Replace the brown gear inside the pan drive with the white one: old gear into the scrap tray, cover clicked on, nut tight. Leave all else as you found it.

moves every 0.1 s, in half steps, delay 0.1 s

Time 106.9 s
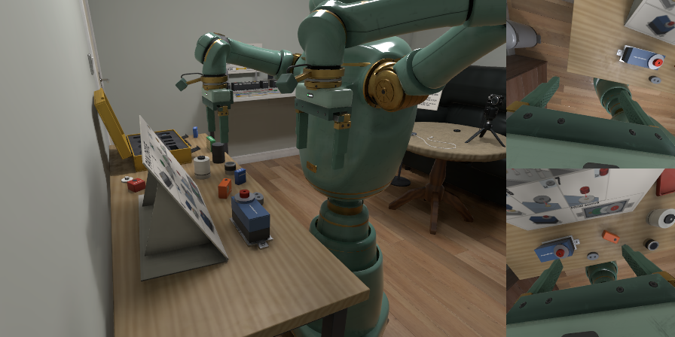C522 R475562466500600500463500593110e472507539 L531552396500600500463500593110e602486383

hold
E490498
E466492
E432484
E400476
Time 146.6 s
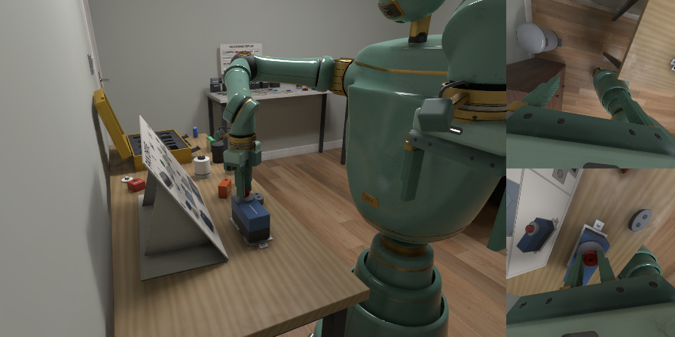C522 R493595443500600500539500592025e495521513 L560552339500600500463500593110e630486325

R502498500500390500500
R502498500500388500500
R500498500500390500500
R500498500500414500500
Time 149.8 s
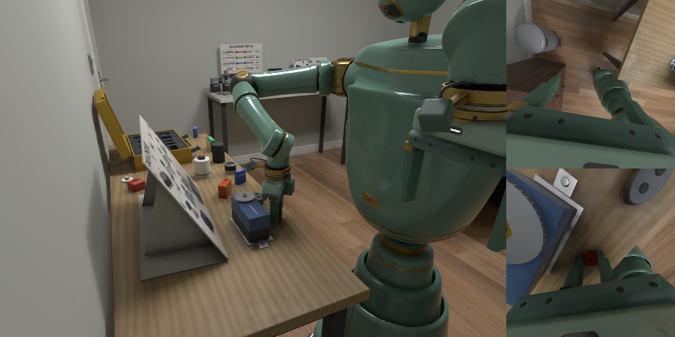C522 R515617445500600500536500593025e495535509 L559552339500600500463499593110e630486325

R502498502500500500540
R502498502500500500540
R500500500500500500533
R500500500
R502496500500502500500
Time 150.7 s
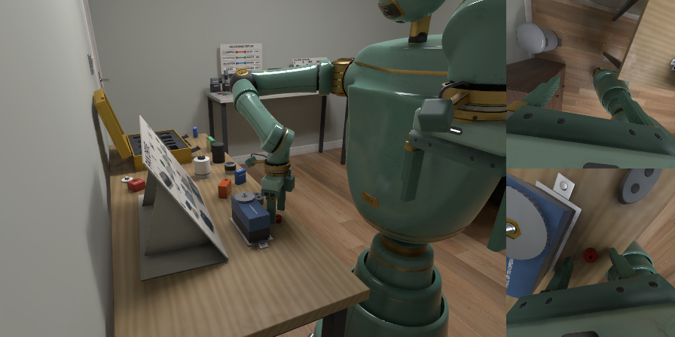C522 R515613446500600500541500591066e495533510 L559552339500600500463499593110e630486325

R498412500500536500500
R492416499500536500500
R470434497500538500500
R448458493500538500500
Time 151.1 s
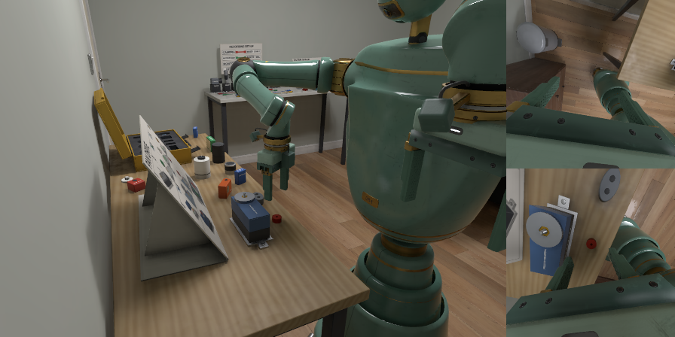C522 R514595445499600500563501577066e495524513 L560552339500600500463499593110e630486325

R426480491500538498500
R417498490502536500500
R430520492502534500500
R452538494500532500500
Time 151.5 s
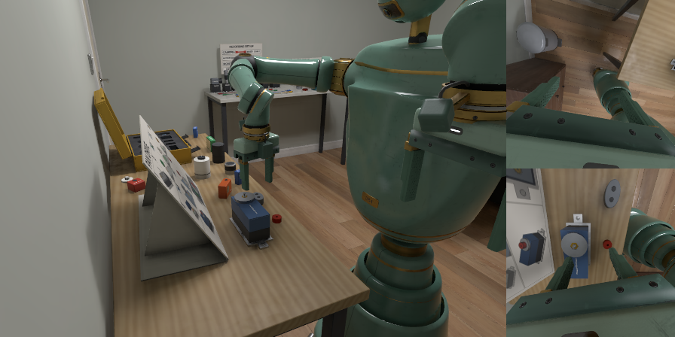C522 R500590444500600500582500557066e495522515 L559552339500600500463500593110e630486325

R476542496498526502500
R494534499500518502500
R500520500
hold
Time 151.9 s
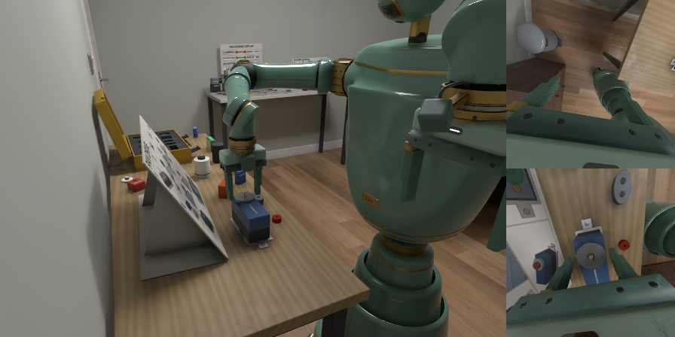C522 R493598443500600500592500539066e495527513 L559552339500600500463499593110e630486325

hold
hold
R502498500500502500478
hold
hold
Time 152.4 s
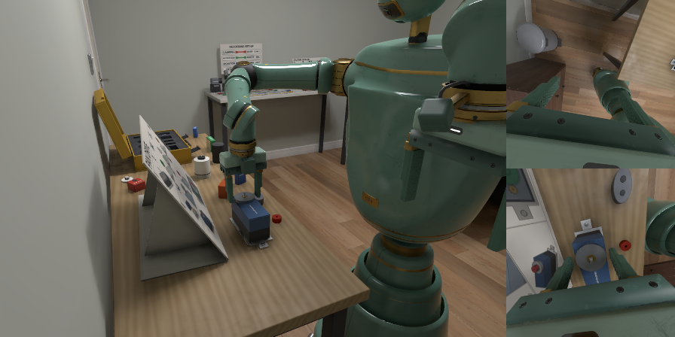C522 R493599443500600501592500538066e495528513 L560552339500600500463499593110e630486325

R500500502
R500496502
R500492500
R500484500
R500474500
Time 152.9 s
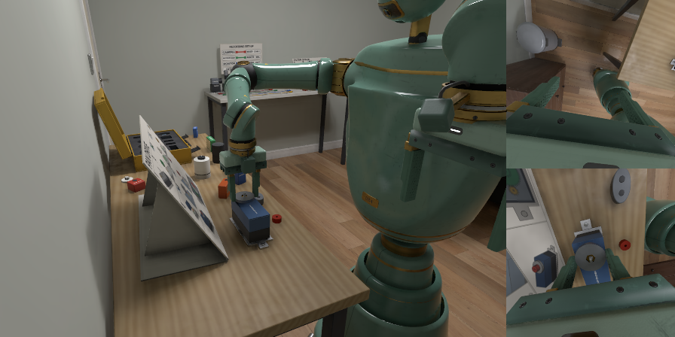C522 R493598443500600501592500538053e495528513 L560552339500600500463499593110e630486325

R513468493
R538466481
R561470467
R580484455
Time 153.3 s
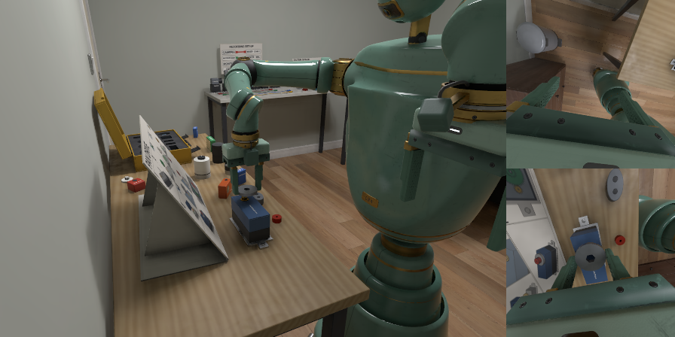C522 R497592441500600500593500538053e495524512 L559552339500600500463500593110e630486325

R591496448
R593500448498498500500
R585514453
R570540462e508542438
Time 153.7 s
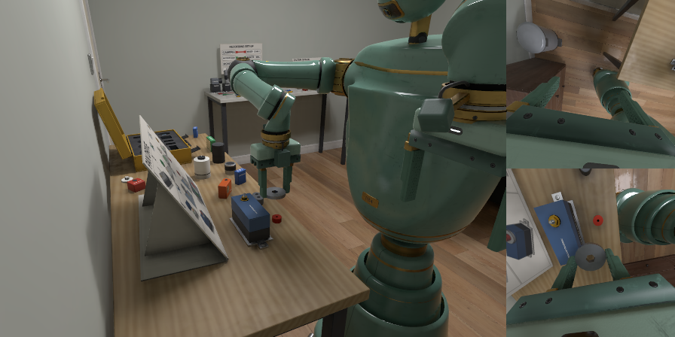C522 R515590430499600500592500538053e494524498 L559552339500600500463500593110e630486325

R547566474
R521584488
R504586498
R500576502
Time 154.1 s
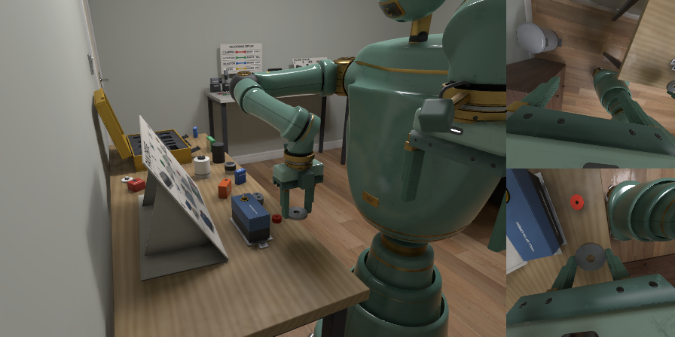C522 R526603424500600500592500539053e496535488 L560552339500600500463499593110e630486325

R500558500
R500540500
R500524502
R500510502
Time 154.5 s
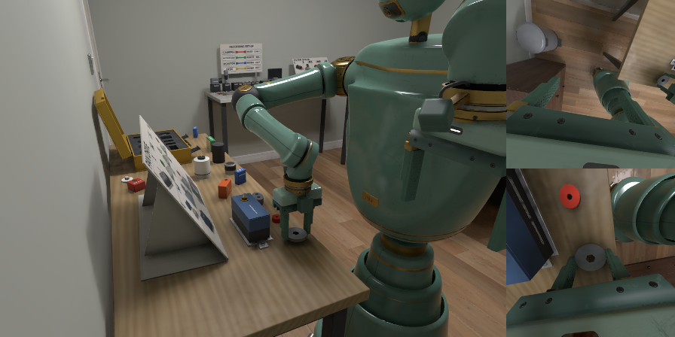C522 R526617424500600500592500539053e497543487 L560552339500600500463499593110e630486325

hold
hold
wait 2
R500500500500502500519
hold
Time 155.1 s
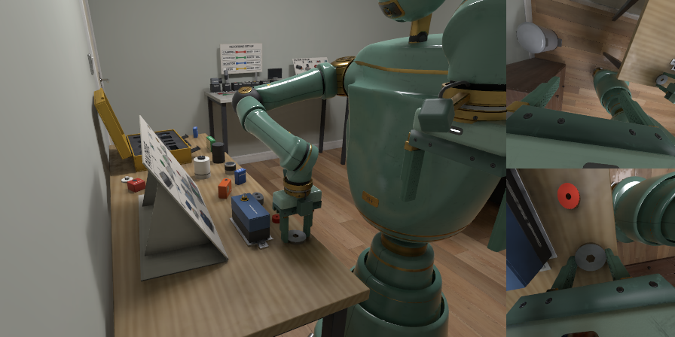C522 R526618424500600500592500539053e497543488 L560552339500600500463499593110e630486325

hold
hold
R502488500
R500472500
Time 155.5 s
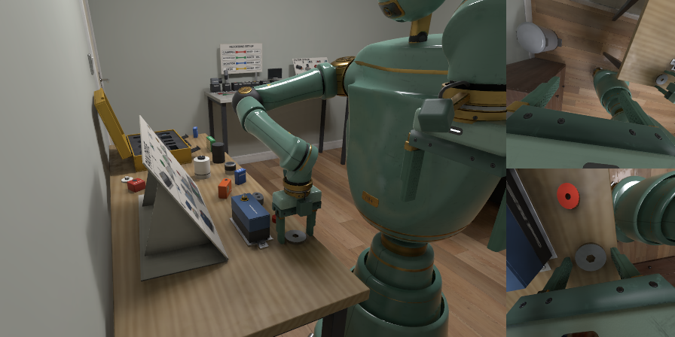C522 R526618424500600500592500538072e497544488 L560552339500600500463499593110e630486325

R500452502
R502432502
R500418502
R498412502
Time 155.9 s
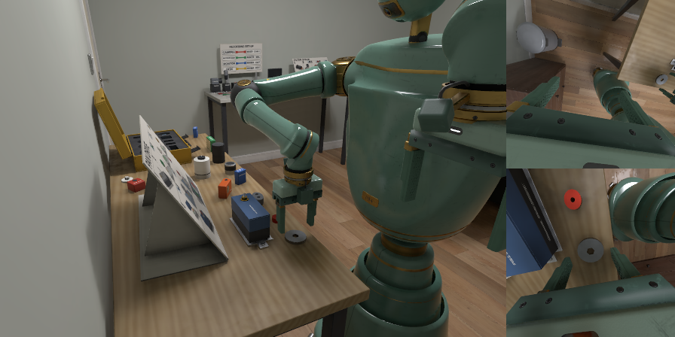C522 R526608424500600500593500538072e496538488 L559552339500600500463499593110e630486325

R483422507
R460440516
R436462524
R419482529
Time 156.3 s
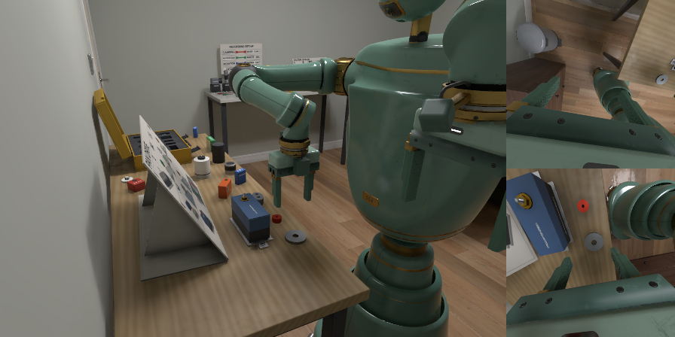C522 R522592426500600500593500538072e495527492 L560552339500600500463499593110e630486325

R413498532
R413506534
R427522528
R454544518
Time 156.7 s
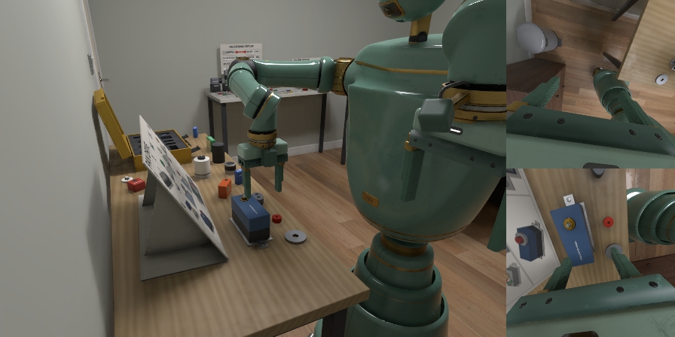C522 R503590433500600500593500538072e494524504 L560552339500600500463499593110e630486325

R477552508
R492546503
R500534500
R502524500
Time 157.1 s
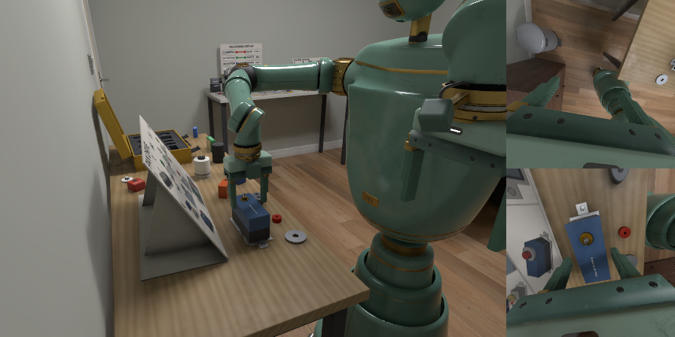C522 R497600435500600500592500538072e494529506 L559552339500600500463499593110e630486325

R502514500
R502506500
hold
hold
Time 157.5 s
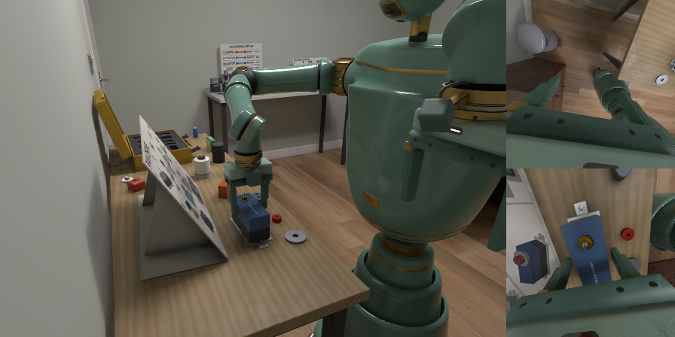C522 R497604435500600500593500538072e494531505 L559552339500600500463499593110e630486325

R500500500500500500472
hold
hold
R500498500
R500496500
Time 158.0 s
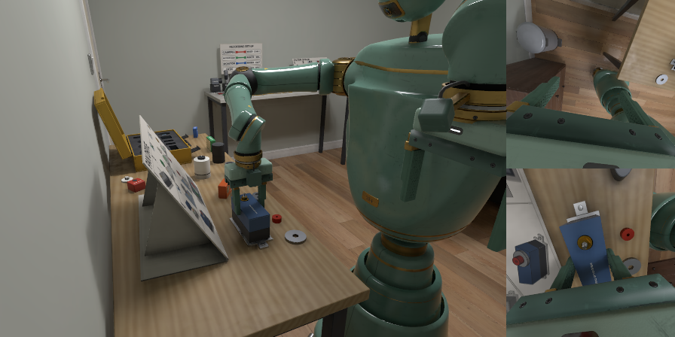C522 R497604435500600500593500538055e494531505 L560552339500600500463499593110e630486325

R500488500
R500476500
R500462502
R500456502
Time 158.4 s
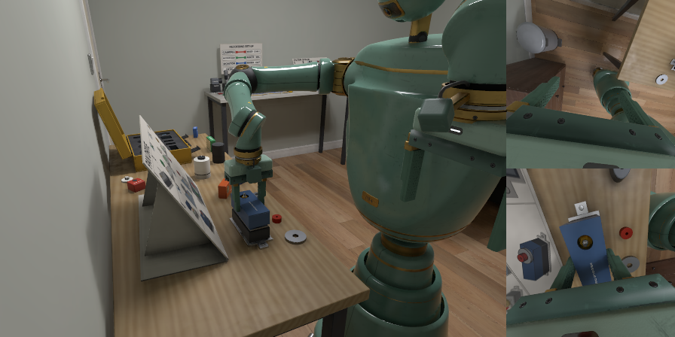C522 R497600435500600500593500538055e494530505 L560552339500600500463499593110e630486325

R500450500
R504448496
R512454479
R520462456500498500500
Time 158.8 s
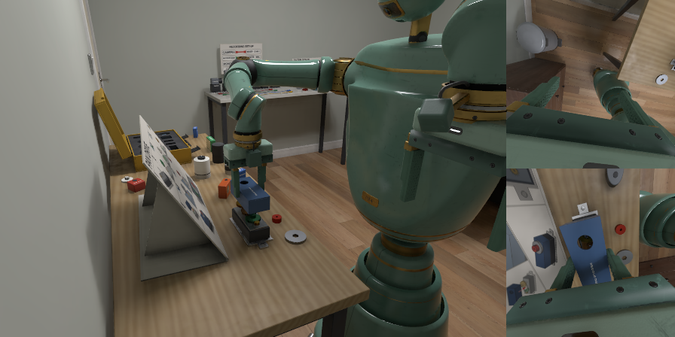C522 R497590434500600500593500538055e494524506 L559552339500600500463499593110e630486325

R528478430
R536492415
R541498407e513510405
R541498407e518514409
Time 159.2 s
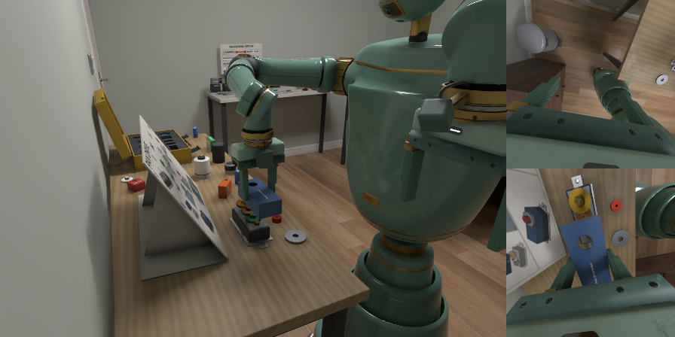C522 R504586418500600501592500539055e495521492 L559552339500600500463500593110e630486325

R540500409
R540508413
R531532428
R520560452
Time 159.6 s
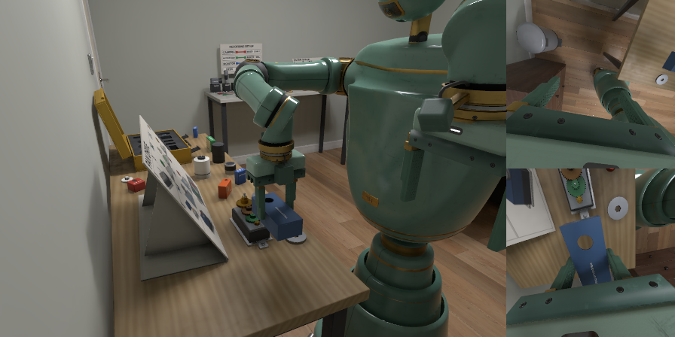C522 R512587399500600501592500539055e500524472 L560552339500600500463500593110e630486325

R510580477
R503586494
R500576500
R500560502
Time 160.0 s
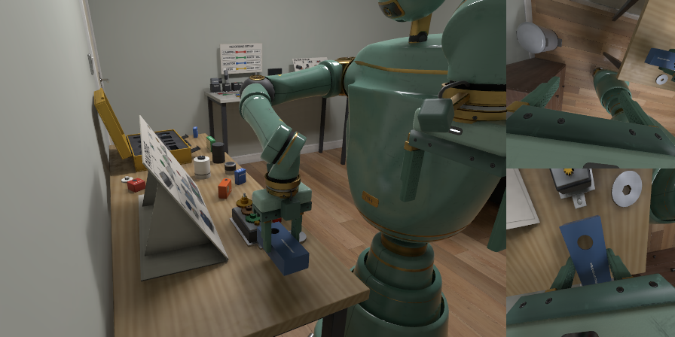C522 R514604395500600500592500539055e504533465 L559552339500600500463500593110e630486325

R500542502
R502528500
R502514500
hold
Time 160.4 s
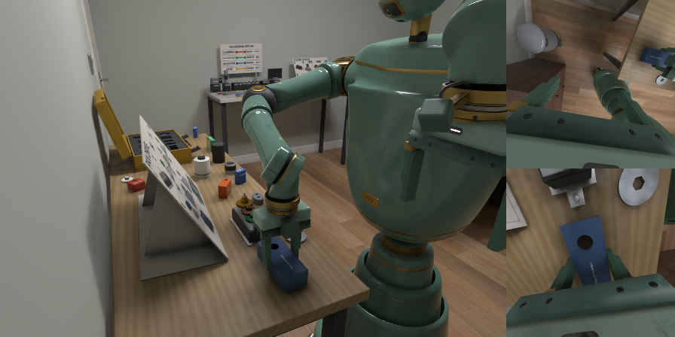C522 R514613395500600500592500539055e505540464 L559552339500600500463499593110e630486325

hold
R500500502500500500513
hold
hold
